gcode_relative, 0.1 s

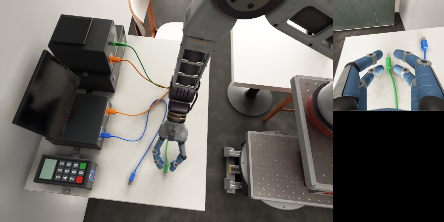R 696 170 34, 7 79 -60, 99 -10 -1, 21, tips 18 -19 147, 18 18 147, -18 18 147, -18 -18 147. Camera 712 311 759, 1 -41 -91, -99 -11 4

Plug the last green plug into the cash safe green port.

G91 G1 X0.0 Y0.2 Z-2.4 A0.0 B0.0 C0.0 S20.9
